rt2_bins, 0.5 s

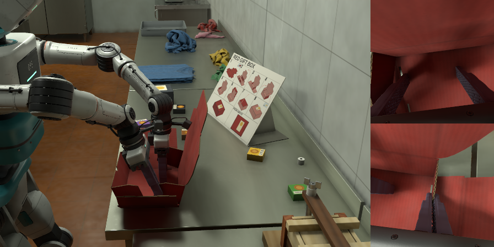R 515 -170 58, 36 -2 -93, -4 -100 0, 3. L 533 -11 15, 1 0 -100, -2 -100 0, 102. Base. Camera 541 -1266 750, 5 92 -40, 100 -6 -1

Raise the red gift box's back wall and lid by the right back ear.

0 121 128 117 129 123 128 252 128 128 128 127 128 128 46 128 128 128
